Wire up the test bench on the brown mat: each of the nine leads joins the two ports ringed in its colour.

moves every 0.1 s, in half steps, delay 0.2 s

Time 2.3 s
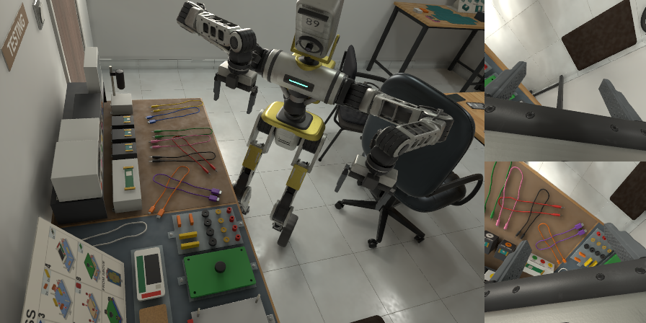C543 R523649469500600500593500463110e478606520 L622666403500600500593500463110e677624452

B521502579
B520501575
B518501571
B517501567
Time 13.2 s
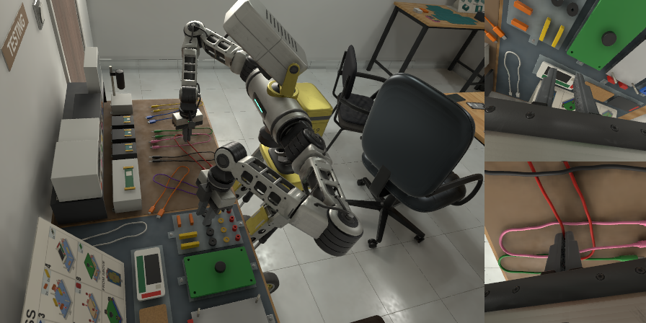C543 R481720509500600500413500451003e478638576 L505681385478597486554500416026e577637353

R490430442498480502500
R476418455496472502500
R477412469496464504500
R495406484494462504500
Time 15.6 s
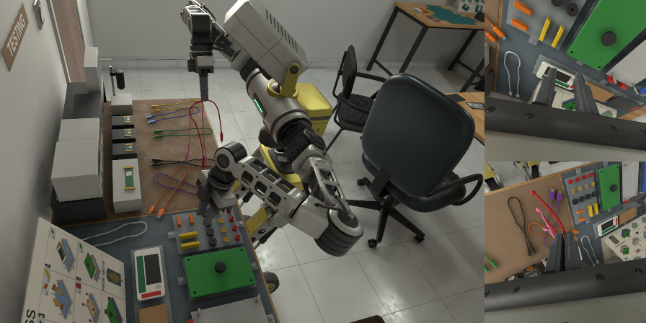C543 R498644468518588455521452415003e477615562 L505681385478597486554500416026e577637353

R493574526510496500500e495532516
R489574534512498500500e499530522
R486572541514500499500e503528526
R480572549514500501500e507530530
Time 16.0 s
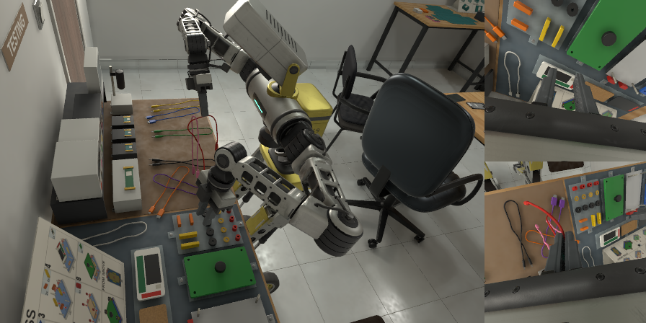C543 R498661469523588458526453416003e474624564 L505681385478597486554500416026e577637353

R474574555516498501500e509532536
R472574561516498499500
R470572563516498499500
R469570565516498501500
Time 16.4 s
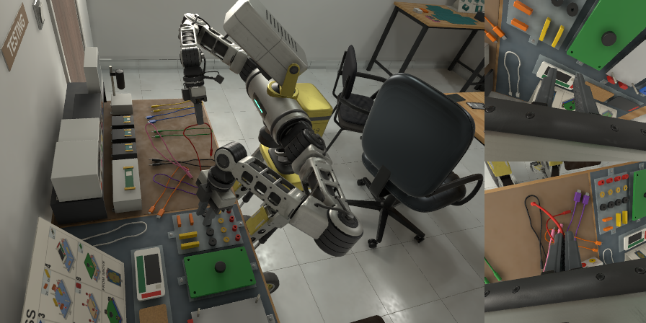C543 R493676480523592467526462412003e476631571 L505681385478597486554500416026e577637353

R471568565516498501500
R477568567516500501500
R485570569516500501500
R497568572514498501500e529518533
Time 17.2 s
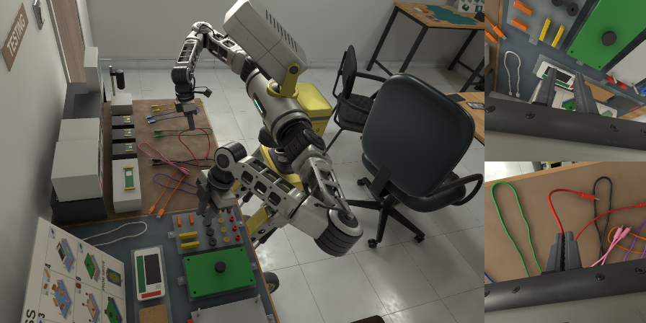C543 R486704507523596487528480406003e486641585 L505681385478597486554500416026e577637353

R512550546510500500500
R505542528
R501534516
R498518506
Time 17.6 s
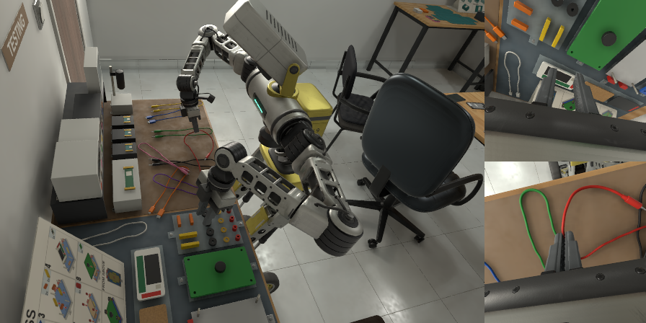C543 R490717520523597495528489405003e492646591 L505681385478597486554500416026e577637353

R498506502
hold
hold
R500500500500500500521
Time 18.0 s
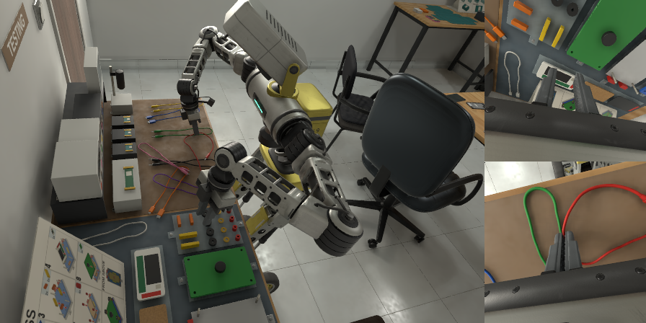C543 R489721522523597496528489405003e493647592 L505681385478597486554500416026e577637353

hold
hold
hold
hold
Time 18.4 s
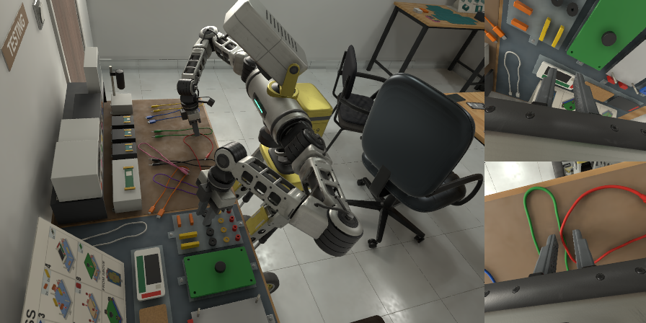C543 R489721522523597496528489405024e493647592 L505681385478597486554500416026e577637353

hold
R500484498
R498466498
R496440500
R492422498500502500492
R482430491500510502500
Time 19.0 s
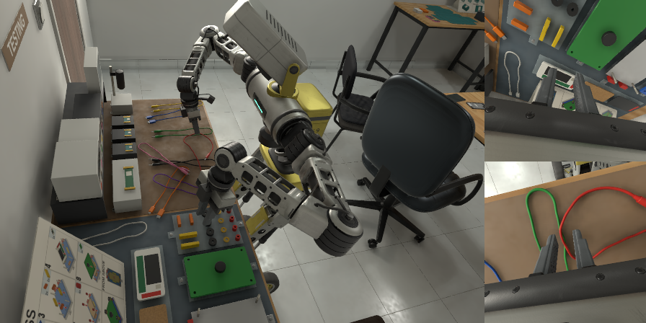C543 R489716522523597496528489405024e494646592 L505681385478597486554500416026e577637353

R469454481500518506500
R451482472502530510500e475484481
R438502462504540512500e461484468
R430512457504544512500
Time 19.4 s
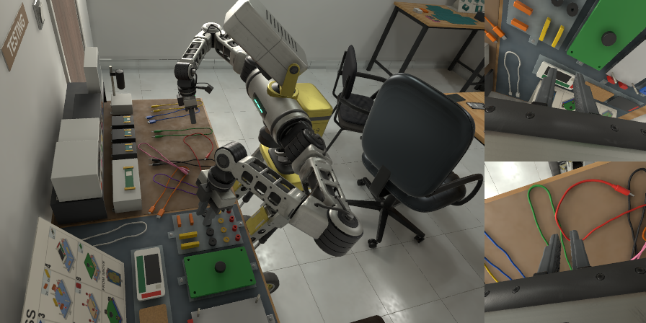C543 R484704520520598494520490402016e494643592 L505681385478597486554500416026e577637353

R428516455505546514500
R428516457507546514500
R428514457507546514500
R428514457509546514500
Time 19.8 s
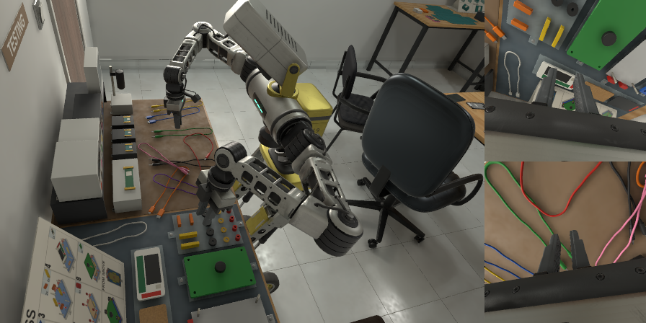C543 R470706511509599493488494401016e485641585 L505681385478597486554500416026e577637353

R428514457508546512500e455494434
R432514459508544510500e459494432
R438512462508540510500
R455510474508528508500
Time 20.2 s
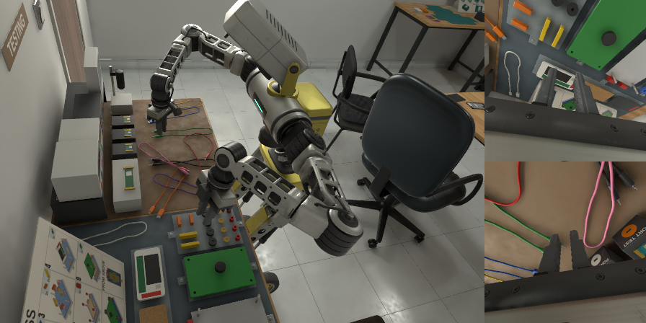C543 R454709501499600499456498410016e475640572 L505681385478597486554500416026e577636353

R473506483504518504500
R488502492502508502500
hold
hold
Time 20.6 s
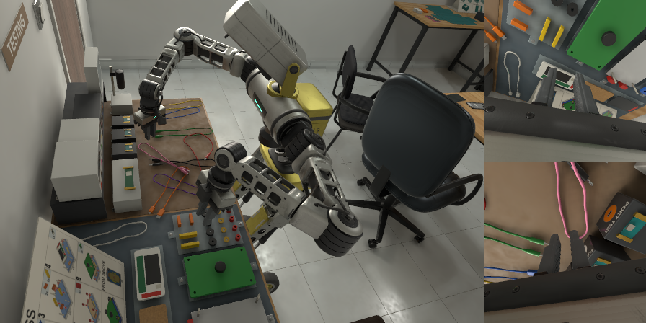C543 R446711496495600504439500420016e470640561 L505681385478597486554500416026e577637353

hold
R496514506
R492528510
R490542512
R492548512
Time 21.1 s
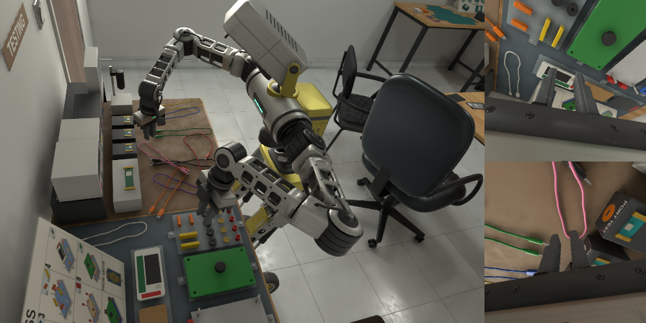C543 R446712496495600504440500420016e470640561 L505681385478597486554500416026e577637353

R494544508
R496532504
R500516500
hold
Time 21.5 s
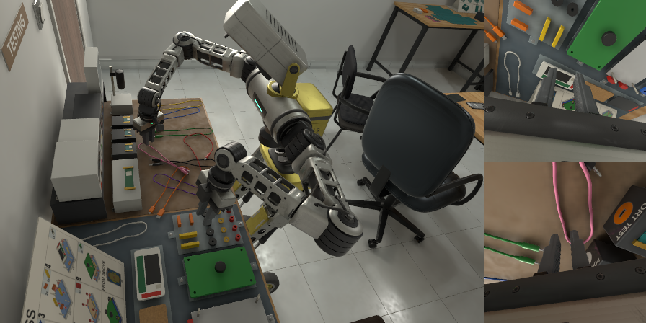C543 R444722499495600504440500420016e470645561 L505681385478597486554500416026e577637353

R500500500
hold
R500500500500500500484
hold
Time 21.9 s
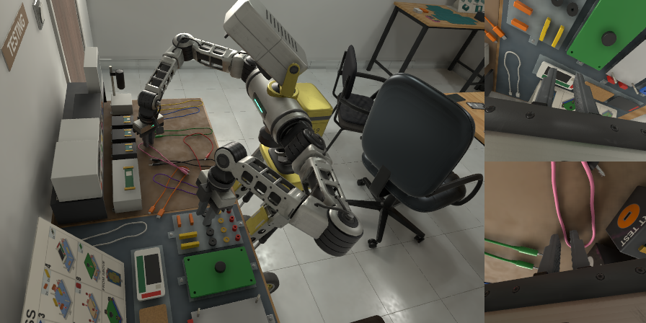C543 R444723499495600504440500420016e470646561 L505681385478597486554500416026e577637353

hold
hold
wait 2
R500484500
R504462498
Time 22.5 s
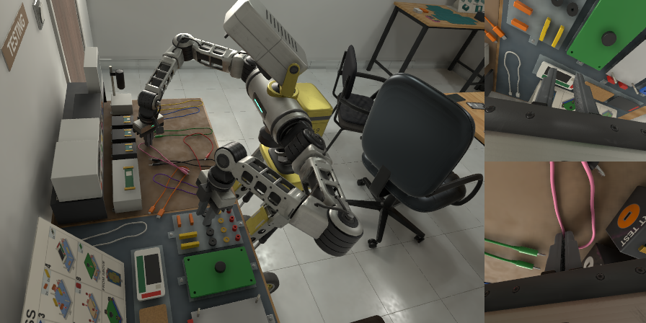C543 R444723499495600504440500420003e470646561 L505681385478597486554500416026e577637353

R517434485498502498500
R535414473496504496500e502460500
R550406460496506494500e500454492
R562408452494506492500 L500500500
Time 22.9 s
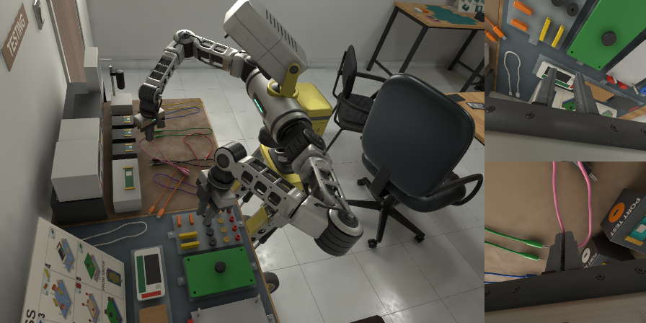C543 R446713497495600503439500421002e470643562 L505681385478597486554500416026e577637353

R566410447494506490500
R566408449494506490500
R560404454494506490500
R550400460494506490500
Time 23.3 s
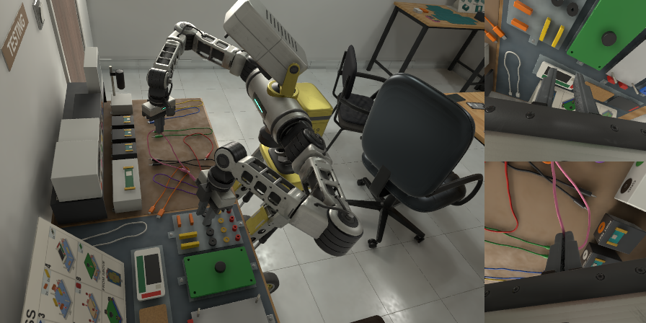C543 R459693487501600499435500424002e470634559 L505681385478597486554500416026e577636353

R539398470494506492500e507452484
R527396477492506492500e512452490
R519394483492506492500e512458492
R514394489494504492500e512460492
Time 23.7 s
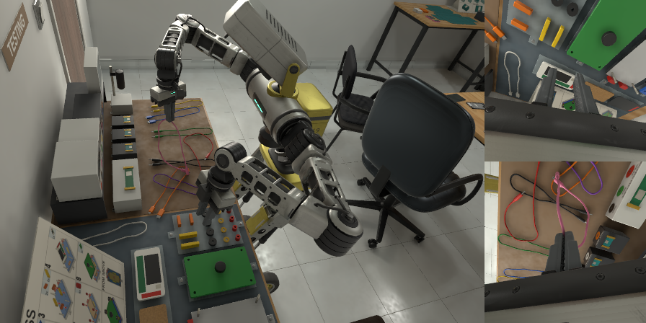C543 R469672479506600494432500427002e470625555 L505681385478597486554500416026e577637353

R498406500496504494500
R482426509496504494500
R461460524496504496500
R443490536
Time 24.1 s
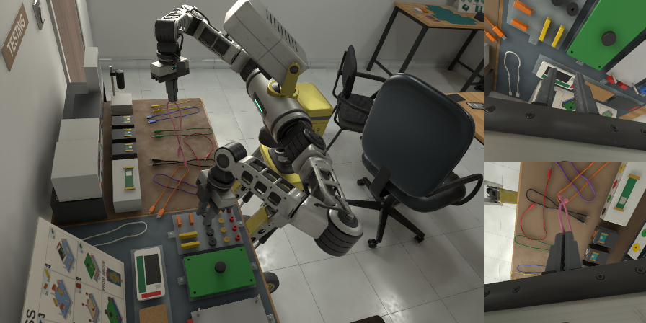C543 R471651478511599489429500429002e473616553 L505681385478597486554500416026e577636353

R438514542
R444530542
R464548539502500498500
R487564535
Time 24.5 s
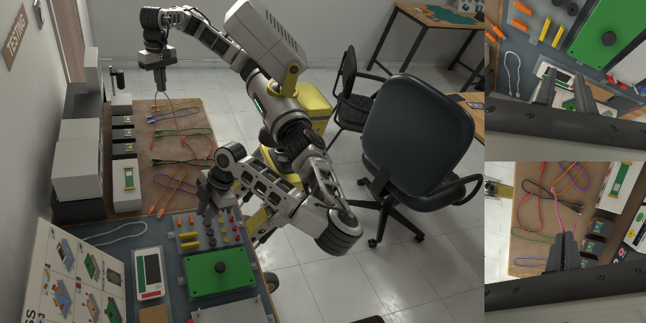C543 R459649486512598487428500430002e473618557 L505681385478597486554500416026e577637353

R509572530504500498500e507528536
R523574529506500496500
R531574531
R535574535504500496500
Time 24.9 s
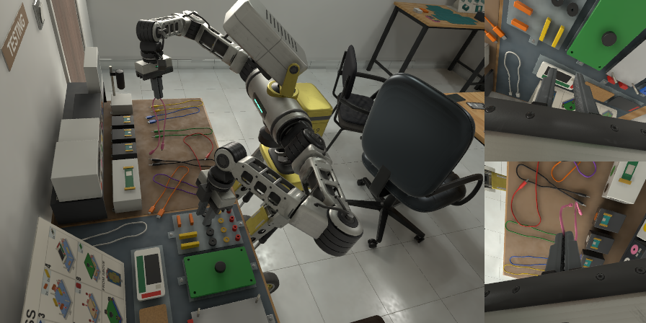C543 R458663493514599490428503430002e474624564 L505681385478597486554500416026e577637353

R542572542504500494500
R548570548506500494500
R550570552506500494500
R550570552506500496500
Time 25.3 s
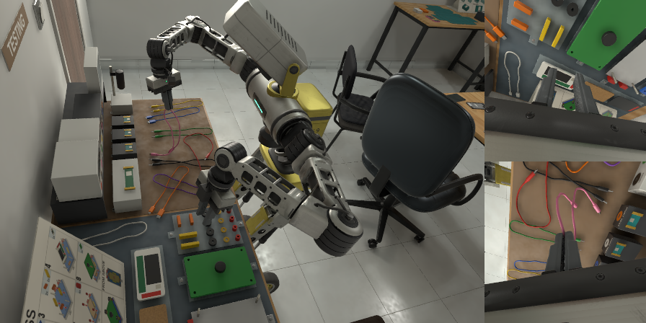C543 R466679501517598493429507430002e477632572 L505681385478597486554500416026e577637353

R552570552504500494500e536524547
R552570552506500494500
R550570552506500496500
R550570552506500496500
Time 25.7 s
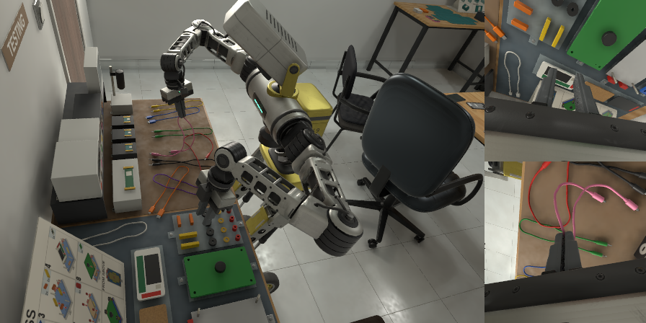C543 R477694512521598496429513431002e483638582 L505681385478597486554500416026e577637353

R550570552504500494500
R550568550504500494500
R544560542504500496500
R535552533504500498500
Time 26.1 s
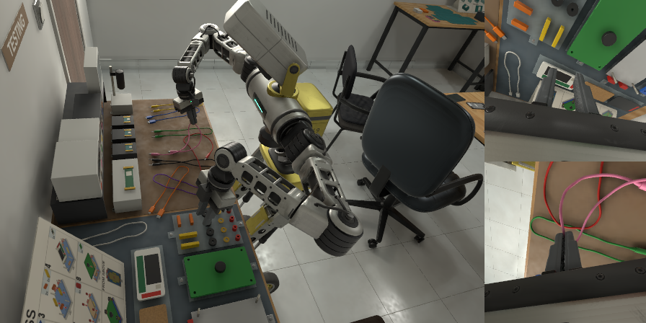C543 R487709523525597500430518431002e492644591 L505681385478597486554500416026e577637353

R527542521
R518530511
R510516506
hold
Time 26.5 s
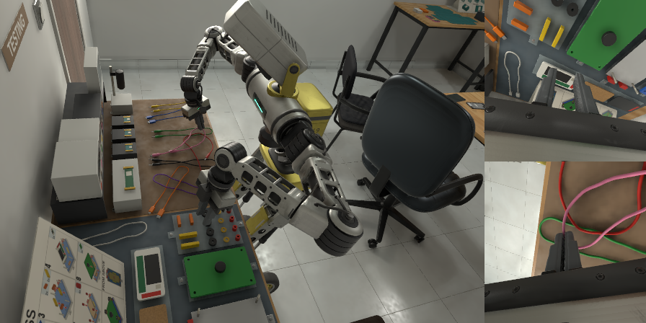C543 R494719529527596502430520432002e498647595 L505681385478597486554500416026e577637353

hold
hold
R498500500500500500522
hold
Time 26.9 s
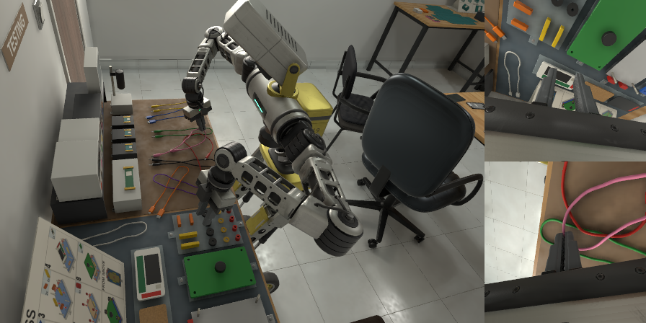C543 R495721530526596502430520432002e499648596 L505681385478597486554500416026e577637353

hold
hold
hold
hold
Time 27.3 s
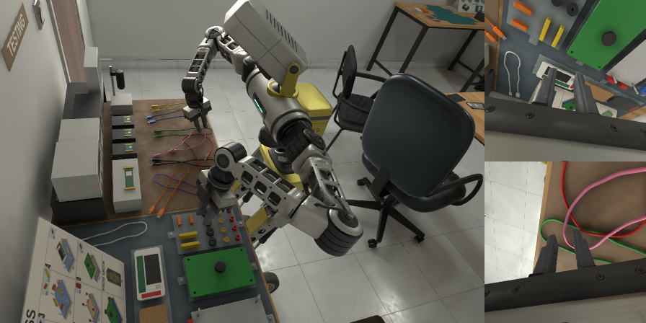C543 R495721530526596502430520432024e499648596 L505681385478597486554500416026e577637353

R496484498
R490464498
R482438497
R476420495500498500497
R471430481502490504500
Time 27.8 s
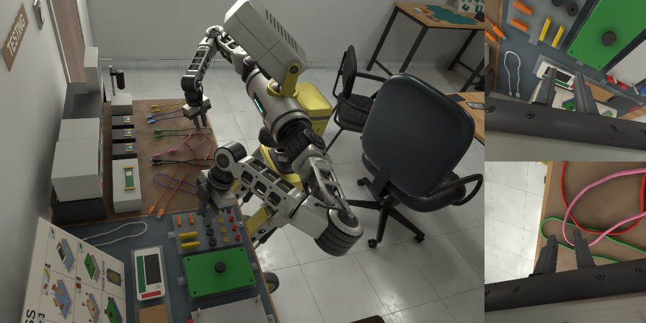C543 R494717529526596502430520432024e499647596 L505681385478597486554500416026e577637353

R467454465502480508500e449478464 Le500502500
R462484445502466512500e426480441
R459504432503458514500e417484425
R459512422503454516500
